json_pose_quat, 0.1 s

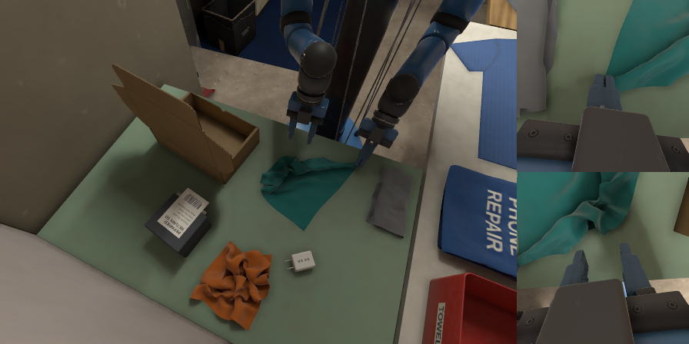R 450 -22 100, 21 3 -98, 13 -99 0, 44. L 415 163 33, 64 -6 -77, -9 -100 0, 1. Base. Camera 889 78 702, -41 -23 -88, -45 89 -2
{"right": {"position": [0.450, -0.022, 0.100], "rotation": [0.007, -0.992, -0.063, -0.106], "gripper": 0.044}, "left": {"position": [0.415, 0.163, 0.033], "rotation": [0.018, 0.939, -0.044, 0.341], "gripper": 0.001}, "base": [0.000, 0.000, 0.000]}

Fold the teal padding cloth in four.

{"right": {"position": [0.454, -0.019, 0.099], "rotation": [0.007, -0.992, -0.067, -0.105]}, "left": {"gripper": 0.000}}
